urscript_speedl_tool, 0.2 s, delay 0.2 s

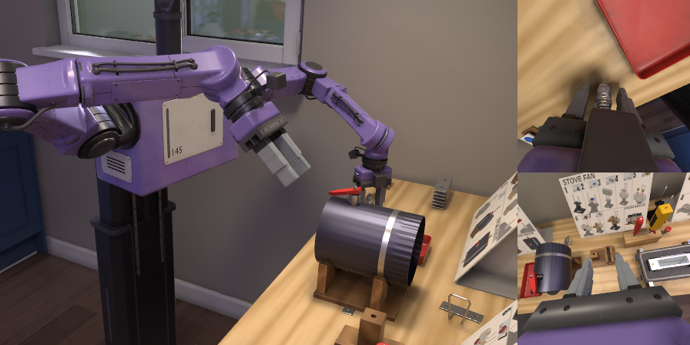R 70 328 826, 63 71 -32, -45 0 -89, 42. L 333 644 1365, 0 100 0, -95 0 -31, 51. Base. Camera 686, 1 37 93, 100 -3 0

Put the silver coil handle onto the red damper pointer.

speedl(in_tool([0.000, 0.000, 0.000, 0.00, 0.00, 0.00]), a=5) # right
rq_move(141) # right
speedl(in_tool([-0.001, 0.002, 0.000, 0.00, 0.00, 0.00]), a=5) # left
rq_move(115) # left
set_base([0.000, 0.000, 0.00])
